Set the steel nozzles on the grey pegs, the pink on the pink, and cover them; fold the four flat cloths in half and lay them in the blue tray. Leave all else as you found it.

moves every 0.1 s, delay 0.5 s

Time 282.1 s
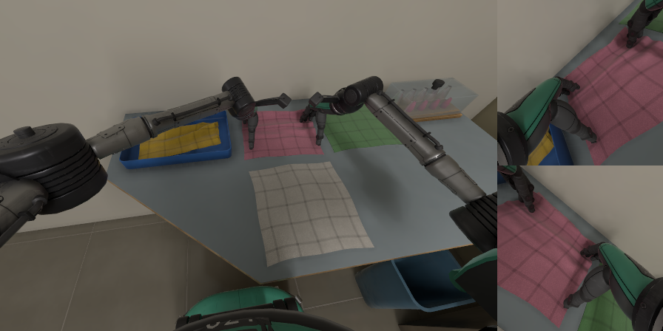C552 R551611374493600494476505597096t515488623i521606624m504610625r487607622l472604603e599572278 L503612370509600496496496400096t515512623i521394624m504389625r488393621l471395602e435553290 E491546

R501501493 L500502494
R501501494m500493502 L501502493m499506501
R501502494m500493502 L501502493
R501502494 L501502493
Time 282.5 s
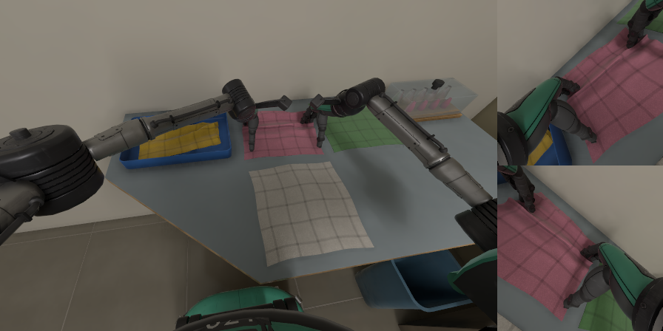C552 R551611372493600494476505597096t515488623i521606624m504608625r487607622l472604603e600571277 L503612368509600496496496400096t515512623i521394624m505393625r488393621l471395602e433553289 E491546

R501502493 L500502493
R500502493m501493501 L500502493
R500502493 L500502493e498498501
R501502493 L501502494
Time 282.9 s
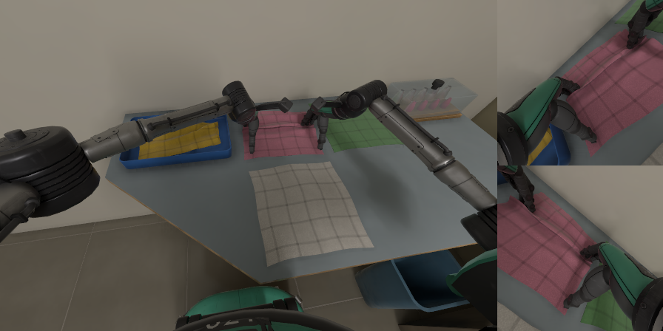C552 R551611370493600494476505597096t515488623i521606624m504607625r487607622l472604603e602571275 L503612366509600496496496400096t515512623i521394624m504393625r488393621l471395602e432553289 E491546

R501502494 L501502494
R500502496
Rm500494501
hold
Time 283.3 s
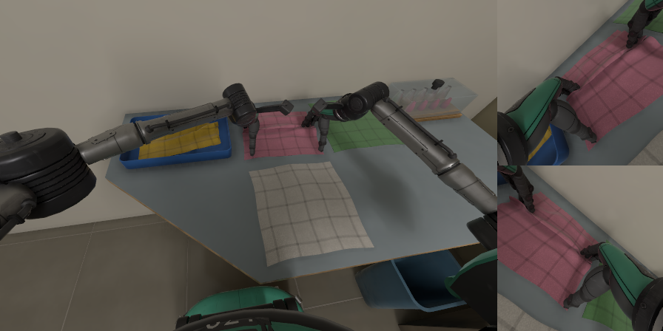C552 R552611368493600494477504597096t515488623i521606624m504607626r487607622l472604603e603571274 L503612364509600496496496400096t515512623i521394624m504394625r488393621l471395602e431554289 E491546

hold
hold
hold
hold
